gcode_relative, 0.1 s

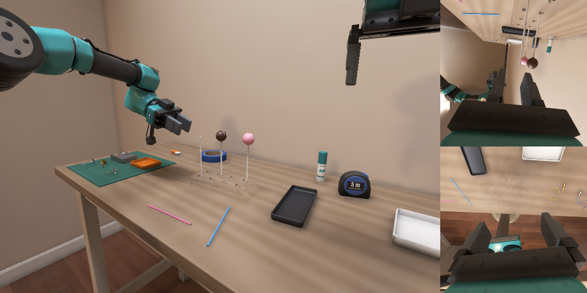R 616 -269 299, 0 0 -100, 0 -100 0, 94. L 781 194 182, -7 -91 -40, 99 -10 6, 30. Camera 250 -199 280, 87 44 -24, 45 -89 -1

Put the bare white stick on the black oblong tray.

T2 G91 G1 X2.4 Y-2.4 Z-4.0 A-0.9 B1.1 C1.4 S30.5
